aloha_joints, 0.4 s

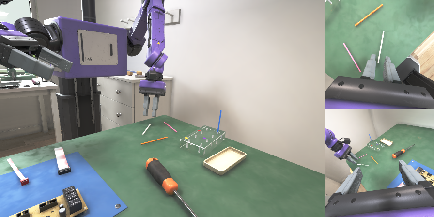R joints 140 113 51 126 98 62 -51, 464 -317 227, 60 66 -46, 72 -69 -6, 94. L joints 137 -8 28 105 0 -21 153, 476 -11 53, 15 -28 -95, -88 -47 0, 23. Torso joints 702. Camera 920 -483 267, -60 75 -29, 77 64 5
[2.391, -0.145, 0.481, 1.826, -0.001, -0.374, 2.668, 0.24, 2.436, 1.979, 0.886, 2.191, 1.707, 1.080, -0.887, 1.00, 0.702]

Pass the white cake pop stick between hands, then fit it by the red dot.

[2.297, -0.193, 0.460, 1.765, -0.005, -0.325, 2.647, 0.21, 2.436, 1.980, 0.887, 2.192, 1.707, 1.080, -0.887, 1.00, 0.702]
